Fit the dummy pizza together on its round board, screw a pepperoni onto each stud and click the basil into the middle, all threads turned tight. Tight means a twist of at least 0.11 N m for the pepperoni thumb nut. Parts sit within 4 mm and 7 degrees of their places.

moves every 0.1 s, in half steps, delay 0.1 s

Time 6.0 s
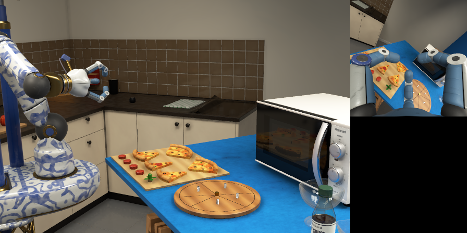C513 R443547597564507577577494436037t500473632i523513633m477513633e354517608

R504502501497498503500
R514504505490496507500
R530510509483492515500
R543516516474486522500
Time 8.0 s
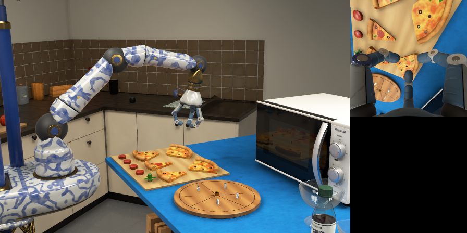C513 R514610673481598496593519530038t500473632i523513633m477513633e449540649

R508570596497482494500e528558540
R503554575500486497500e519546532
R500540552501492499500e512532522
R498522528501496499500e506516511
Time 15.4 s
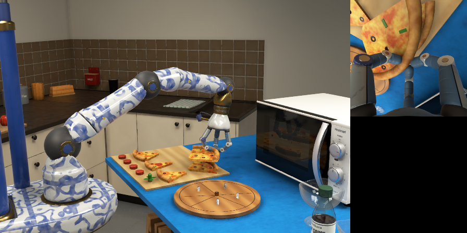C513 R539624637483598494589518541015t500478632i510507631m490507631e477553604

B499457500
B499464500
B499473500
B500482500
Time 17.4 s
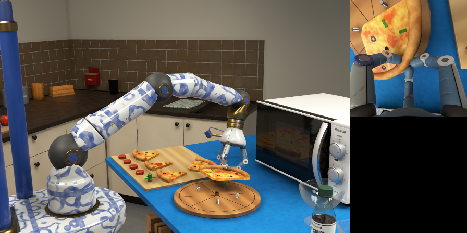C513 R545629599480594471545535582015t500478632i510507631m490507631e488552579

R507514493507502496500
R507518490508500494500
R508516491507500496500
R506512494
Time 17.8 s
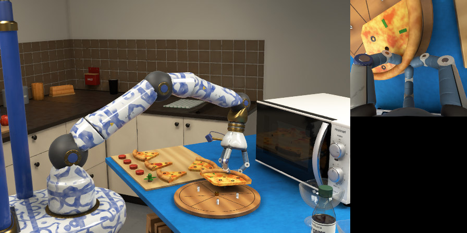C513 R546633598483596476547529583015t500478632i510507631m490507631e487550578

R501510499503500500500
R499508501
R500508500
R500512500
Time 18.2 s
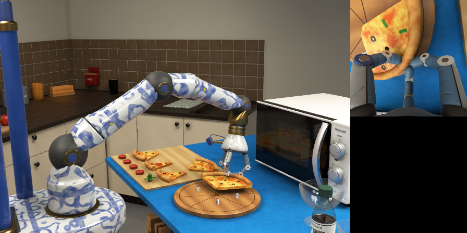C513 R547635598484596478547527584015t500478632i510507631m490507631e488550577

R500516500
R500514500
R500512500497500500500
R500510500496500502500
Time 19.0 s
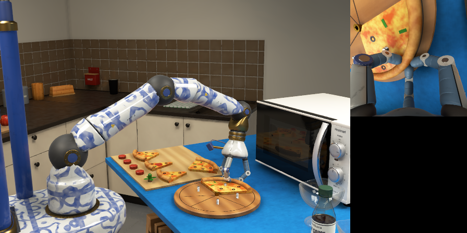C513 R547640598483595476547530583015t500478632i510507631m490507631e489553578

Rt500508495i499496498m501496498
R499498499t500503498i500498499m500498499
R500496500t500499500i501500500m499500500
R500494500t500498500i501500500m499500500
R500484500t500498500i502501500m498501500
R500472500500498500500t500497500i503501500m497501500
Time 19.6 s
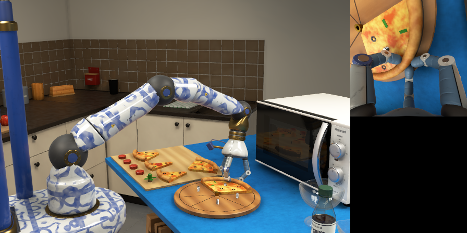C513 R547639598483595476547530583017t500476632i510508631m489507631e489553578

R499454501503486503500t500495500i509505500m491505500
R492440506507474504500t500495501i511505501m489505501
R474440519518460501500t500498501
R456452535528450494500t500501501i505502501m495502501
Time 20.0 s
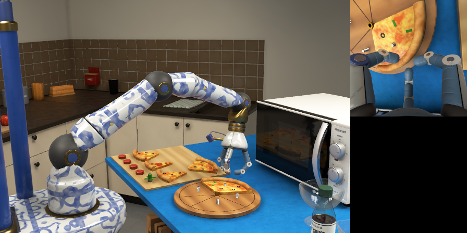C513 R546629599485596478535527590034t500471632i519512632m480512632e485545575

R443466545534446488500t500502500
R439480550533446482500i502501500
R438486551532446481500
R436488553529446478500
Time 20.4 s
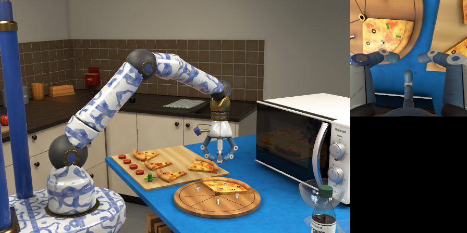C513 R536623608499600495503505600037t500473633i523513632m477513632e474530569

R431488558528446474500
R424488566525446471500
R416488574518446473500
R411492579509446476500
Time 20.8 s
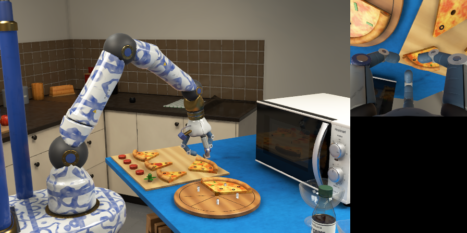C513 R521620621516597517463490592038t500473632i524514632m477513632e459519562

R410496583499446480500
R410498583493448485500
R410500586488448486500
R412500584486446486500
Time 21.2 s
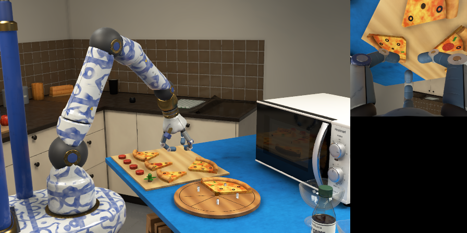C513 R500619640523594526425499567038t500473632i524514632m477513632e450516567

R412504584483446486500
R412508584480446489500
R410512586476446494500
R410516586474448495500
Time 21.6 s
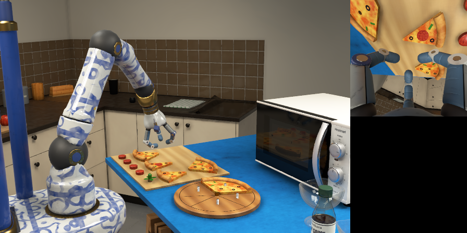C513 R480620658521595522406514531038t500473632i524514632m477513632e450520578

R412518584473448496500
R414520581472446498500
R431536567476446499500
R450552547482448499500
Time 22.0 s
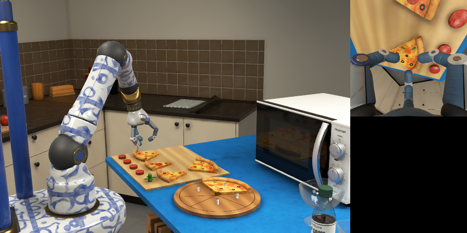C513 R464623673517598511402518494038t500473632i524514632m477513632e451529592

R474548522489456497500
R490536507494468497500
R500520500
R501506499501496501500
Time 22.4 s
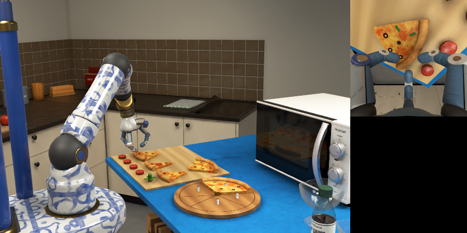C513 R457633679516598507409517462038t500473632i524514632m477513632e453537602

hold
R500498500500500500500
hold
hold
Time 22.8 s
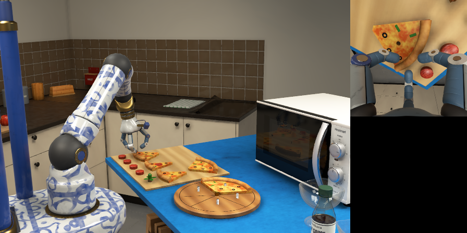C513 R457634680516599507410517460038t500473632i524514632m477513632e453538602

R506504470504484498500
R511510445506470497500
R507516455504476498500
R501524482
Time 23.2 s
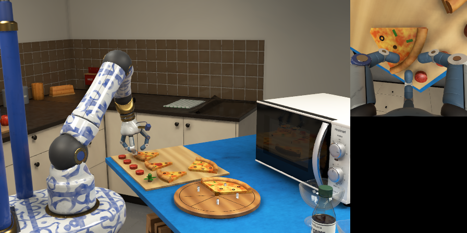C513 R458635674516598511415520451038t500473632i524514632m477513632e454533596

R500526500
R500520500
R500512500
R500508500
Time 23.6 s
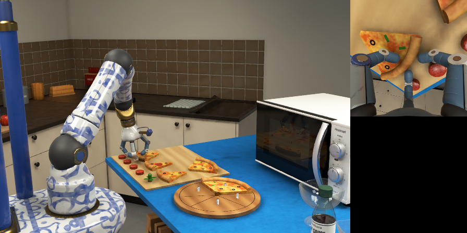C513 R458639672516598512417520448038t500473632i524514632m477513632e455534596

R500504500
hold
hold
Rt500505500i496498500m504498500
hold
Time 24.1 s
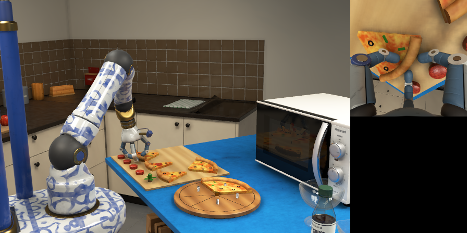C513 R458640672516598512417520448036t500474632i523513632m478513633e455534597

Ri496498500m504498500
Rt500503501i496497500m504498500
Ri496497500m504498500
Rt500502501i496497500m500499500
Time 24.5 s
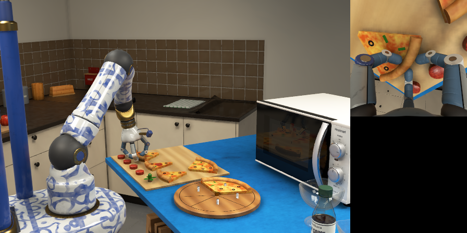C513 R458640672516598513417520448026t500478632i518511632m482511633e455534597

Rt500503500i501500500m499500499
hold
Rt500501499i496497497m505497497
Rt500503498i491494495m510494495
Rt500506497i488493493m512493493
R500502500i491494494m510493494
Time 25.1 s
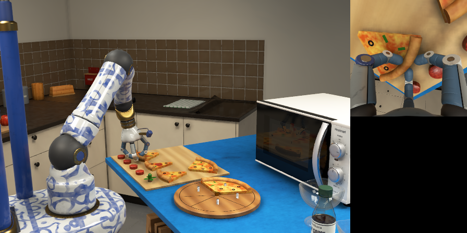C513 R458640672516598512417520448021t500479631i514510631m486510631e455534597

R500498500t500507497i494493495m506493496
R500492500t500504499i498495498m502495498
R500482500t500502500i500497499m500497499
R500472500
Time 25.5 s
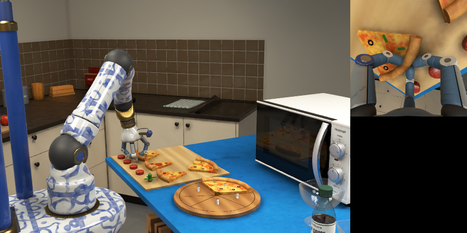C513 R458640672516598512417520448017t500480631i511510631m489510631e455534596

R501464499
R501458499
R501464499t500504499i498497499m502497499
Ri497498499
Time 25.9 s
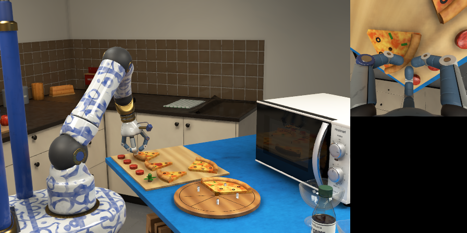C513 R458633672516598513417520448015t500481631i511507630m489507630e454531594

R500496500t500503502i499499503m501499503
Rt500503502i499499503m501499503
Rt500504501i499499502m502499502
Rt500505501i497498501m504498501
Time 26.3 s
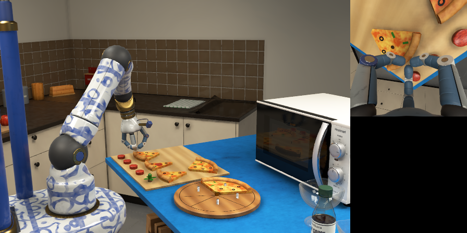C513 R458631672516598512417520448008t500486632i509505632m490506632e454530593

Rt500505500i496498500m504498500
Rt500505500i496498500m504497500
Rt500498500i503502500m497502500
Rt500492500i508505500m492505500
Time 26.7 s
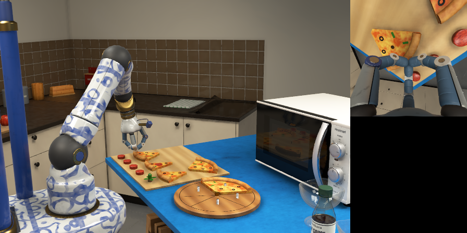C513 R458631672516598512417520448000t500491633i507504633m493504634e454530593

Rt500486501i513507499m487508499
Rt500485500i514508500m486508500
hold
Ri505503500
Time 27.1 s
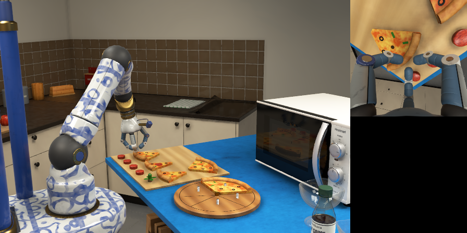C513 R458631672516598512417520448027t500478633i518510632m482511633e454530593

hold
hold
hold
R500506500
R499512501
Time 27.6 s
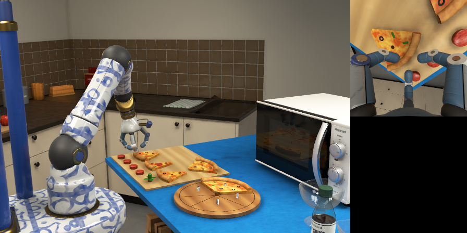C513 R458631672516598512417520448038t500473633i523513632m477514633e454531593

R499510501
R500504500
hold
hold
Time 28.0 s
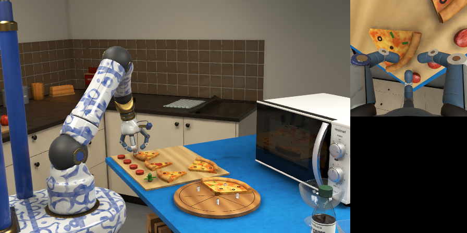C513 R458633672516598512417520448038t500473633i523513632m477514633e454531594

R501518501507500490500
R503534500514500480500
R500532500509500484500
R499522499
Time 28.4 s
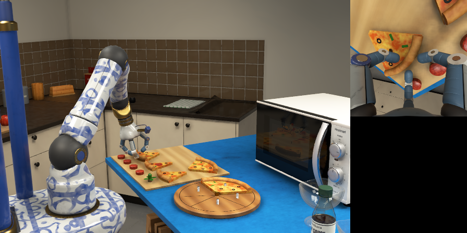C513 R458638672524595518419530449038t500473633i523513632m477513633e450531595

R500516500501500499500
R500510500
hold
hold
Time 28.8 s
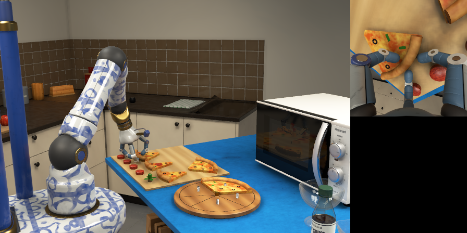C513 R458640672525595518419531450038t500473633i523513632m477513633e450531596

hold
hold
hold
R501502501
Rm500501500
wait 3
Rt500506500i496498500m504498500
hold
Ri496498500m504498500
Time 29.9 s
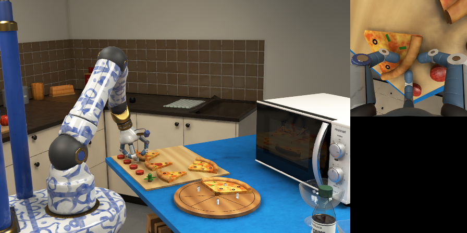C513 R459640672525595518419531450033t500476633i522512632m479513632e450532597

Rt500503500i496498501m504498501
Rt500503500i496498501m504498501
Rt500501500i496498500m504497500
Rt500498500i495497500m500500499
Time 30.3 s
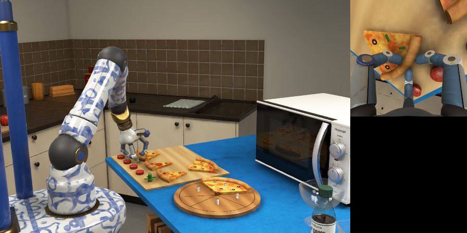C513 R459640672525595518419531450025t500479633i518510633m482510633e450532597

Rt500503497i497498497m504497497
Rt500507496i494496495m507495495
Rt500510495i493495494m511494494
R500496500
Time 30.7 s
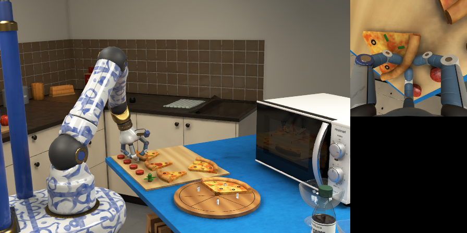C513 R459641672525595518419531450021t500479632i513509631m485510632e450532597

R499490499t500505497i498496498m505494496
R501480499t500505497i500495498m500494497
R501472499i501494499m499493498
R499464499t500507496
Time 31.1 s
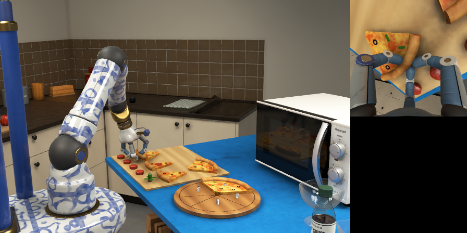C513 R459639672525595518419531450017t500479632i511510630m489510630e450531596

R499458499
R500464500t500508495i500494498m500493497
R501482499t500509495i499493497m501492496
Ri498492497m502492496
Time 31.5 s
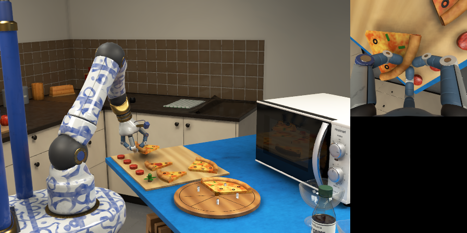C513 R459630672525595519420531449018t500479632i512509631m489509630e449528592

Ri499492497
hold
R500492500501504501500
R501476499503510503500m501491497
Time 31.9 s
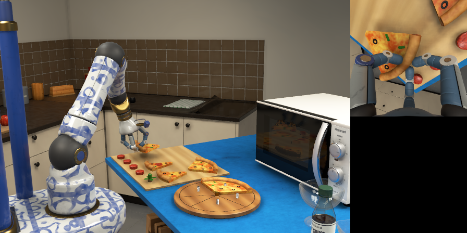C513 R459630672525595518419531450017t500479632i512509631m489509630e449527592

R512466476503518503500
R532470440500526503500
R550476410497530503500i500492498
R557482397494530503500
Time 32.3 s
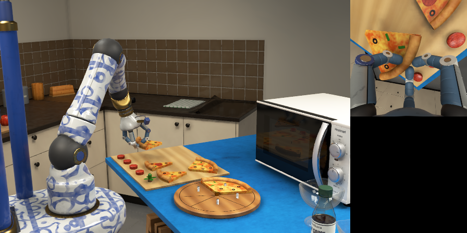C513 R463625664526595516412530463017t500479632i512509631m489509631e448521583

R557486394494530503500
R557488394494532503500
R558490392494532500500
R558494392494530500500
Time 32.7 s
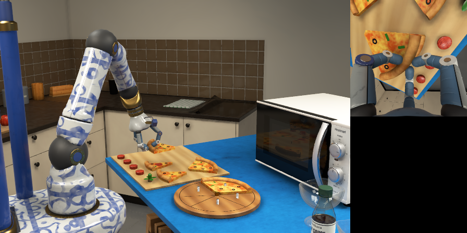C513 R474622644526596508406527480017t500479632i512509631m489509631e446517573

R558496392494530500500
R558500392494532497500
R558504392494532497500
R557506394494530497500
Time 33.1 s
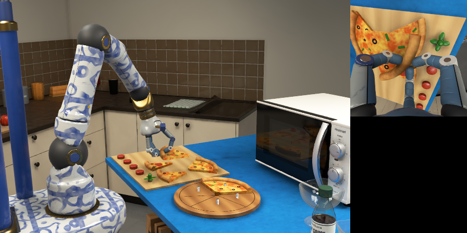C513 R487622621528596499404528500017t500479632i512509631m489509631e442513563

R558508392496530496500
R558510392494530494500m500491497
R554516400496530493500
R549526414497530494500
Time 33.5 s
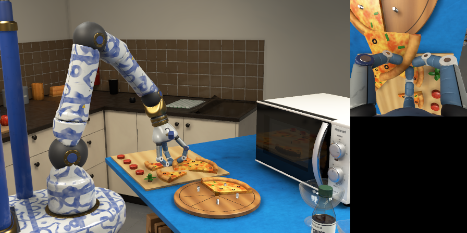C513 R501624596529595489408531523017t500479632i512509631m489509631e441512557

R534534438500526494500
R518534470501520496500
R504526493501512496500
R500512500
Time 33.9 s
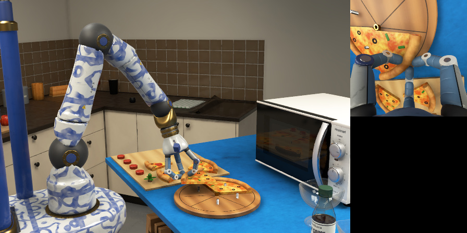C513 R507630585529594484414533538017t500479632i512509631m489509631e445513558

hold
hold
hold
R496504499
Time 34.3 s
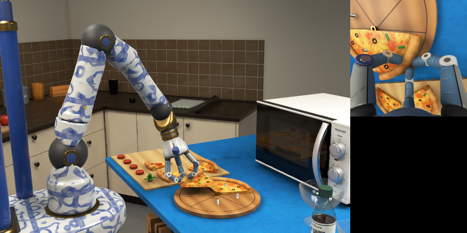C513 R507632585530594484415534540017t500479632i512509631m489509631e446513558

R493510496500498503500
R496510496
R499510499
R500510500
